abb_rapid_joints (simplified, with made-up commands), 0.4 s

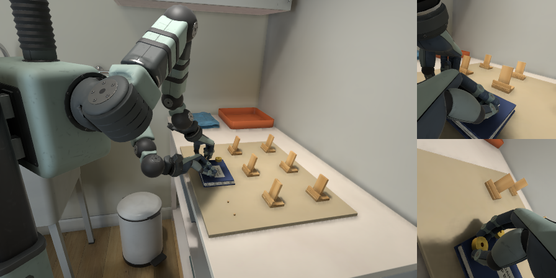R joints 128 -7 21 120 36 21 41, 477 -151 46, 1 0 -100, 93 -37 1, 17, tips 10 24 104, 20 51 104, 7 55 105, -8 34 50. L joints 83 -19 46 95 -18 81 -6, 398 -243 57, 34 -82 -46, -94 -25 -23, 0, tips 11 -34 104, 19 -40 105, 3 -41 105, -10 -41 101. Torso joints 704. Base. Camera -233 -599 472, 79 48 -38, 53 -85 4
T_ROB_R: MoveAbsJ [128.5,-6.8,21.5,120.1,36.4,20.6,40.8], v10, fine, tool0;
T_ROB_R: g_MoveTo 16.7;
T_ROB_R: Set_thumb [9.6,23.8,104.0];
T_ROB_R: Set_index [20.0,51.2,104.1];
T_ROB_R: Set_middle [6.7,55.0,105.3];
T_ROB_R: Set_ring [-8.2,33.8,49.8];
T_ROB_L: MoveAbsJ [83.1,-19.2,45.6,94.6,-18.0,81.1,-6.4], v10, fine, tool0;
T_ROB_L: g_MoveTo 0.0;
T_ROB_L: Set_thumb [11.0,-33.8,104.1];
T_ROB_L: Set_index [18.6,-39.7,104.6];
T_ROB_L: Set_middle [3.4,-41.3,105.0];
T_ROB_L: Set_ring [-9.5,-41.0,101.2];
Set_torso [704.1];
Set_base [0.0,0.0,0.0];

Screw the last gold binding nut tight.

T_ROB_R: MoveAbsJ [126.8,-10.8,24.7,115.3,45.4,8.7,58.2], v50, fine, tool0;
T_ROB_R: g_MoveTo 1.4;
T_ROB_R: Set_thumb [17.8,45.7,96.1];
T_ROB_R: Set_index [18.1,44.7,102.2];
T_ROB_R: Set_middle [4.7,40.4,99.4];
T_ROB_R: Set_ring [-8.2,34.8,47.1];
T_ROB_L: MoveAbsJ [82.5,-19.4,45.0,94.0,-17.9,80.7,-6.3], v20, fine, tool0;
T_ROB_L: Set_thumb [12.0,-36.6,103.3];
T_ROB_L: Set_index [18.3,-40.9,104.7];
T_ROB_L: Set_middle [3.6,-39.7,104.6];
T_ROB_L: Set_ring [-10.3,-42.8,102.3];
Set_base [-0.1,0.0,0.0];
